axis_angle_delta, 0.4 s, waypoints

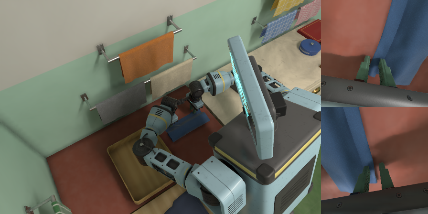R 491 -95 24, -1 0 -100, 100 -10 -1, 22. L 509 80 23, -2 0 -100, -100 8 2, 21. Base. Camera -16 511 1220, 45 -32 -83, -61 -79 -3

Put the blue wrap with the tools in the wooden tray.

right position: 0.3 0.0 1.2; rotation: 0.02 -0.95 -0.32 0.4; gripper: 2.2
left position: 0.2 -0.1 1.2; gripper: 2.2
base: 0.0 0.0 0.0
